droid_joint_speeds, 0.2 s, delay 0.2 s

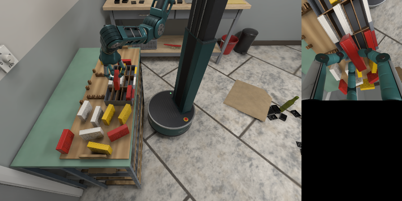R joints -33 32 77 -43 -114 -90, 501 193 1021, 3 1 -100, -29 96 0, 27, tips 0 -19 152, 22 13 153, -18 10 152. Torso joints 832. Base. Camera 495 778 1505, -19 -59 -78, -95 32 -1

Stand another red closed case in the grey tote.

[-0.01, 0.12, -0.33, 0.06, 0.04, 0.18, 0.91, 0.000, 0.000, 0.000, 0.000, 0.000, 0.000, 0.000, 0.000, 0.000, 0.000, 0.000, 0.000, 0.00]
